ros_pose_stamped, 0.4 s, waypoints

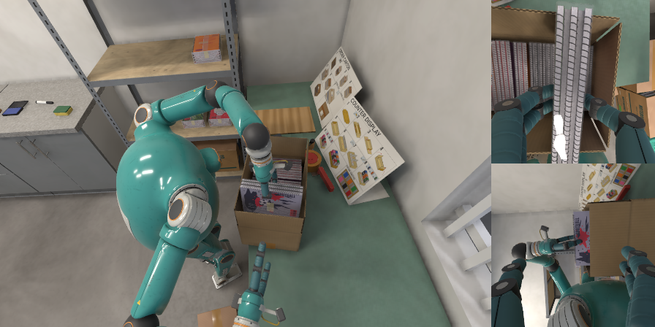R 114 -457 341, 73 68 0, 0 0 -100, 126, tips 0 -75 146, 12 74 146, -12 74 147. L 255 -285 324, 8 -15 -99, -67 -74 6, 31, tips 0 19 144, 12 -29 146, -12 -30 146. Base. Camera 11 -651 1015, 27 57 -78, 86 -51 -9
right_pose: {position: {x: 0.1138, y: -0.4575, z: 0.3410}, orientation: {x: -0.647, y: 0.283, z: -0.284, w: 0.649}}
right_gripper: {position: 0.1261}
right_thumb: {thumb_x: 0.0000, thumb_y: -0.0753, thumb_z: 0.1456}
right_index: {index_x: 0.0115, index_y: 0.0738, index_z: 0.1463}
right_middle: {middle_x: -0.0115, middle_y: 0.0739, middle_z: 0.1465}
left_pose: {position: {x: 0.2552, y: -0.2845, z: 0.3235}, orientation: {x: 0.930, y: -0.356, z: 0.063, w: 0.058}}
left_gripper: {position: 0.0308}
left_thumb: {thumb_x: 0.0000, thumb_y: 0.0187, thumb_z: 0.1437}
left_index: {index_x: 0.0115, index_y: -0.0290, index_z: 0.1460}
left_middle: {middle_x: -0.0115, middle_y: -0.0295, middle_z: 0.1463}
base: {forward: 0.0000, left: 0.0000, turn_left: 0.000}

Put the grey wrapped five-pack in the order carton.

right_pose: {position: {x: 0.1128, y: -0.4576, z: 0.3413}, orientation: {x: -0.648, y: 0.279, z: -0.280, w: 0.650}}
right_gripper: {position: 0.1258}
right_thumb: {thumb_x: 0.0000, thumb_y: -0.0752, thumb_z: 0.1457}
right_index: {index_x: 0.0115, index_y: 0.0737, index_z: 0.1465}
right_middle: {middle_x: -0.0115, middle_y: 0.0744, middle_z: 0.1468}
left_pose: {position: {x: 0.2552, y: -0.2845, z: 0.2435}, orientation: {x: 0.930, y: -0.356, z: 0.065, w: 0.059}}
left_gripper: {position: 0.0160}
left_thumb: {thumb_x: 0.0000, thumb_y: -0.0012, thumb_z: 0.1342}
left_index: {index_x: 0.0115, index_y: -0.0098, index_z: 0.1406}
left_middle: {middle_x: -0.0115, middle_y: -0.0112, middle_z: 0.1416}
base: {forward: -0.0001, left: 0.0000, turn_left: 0.001}
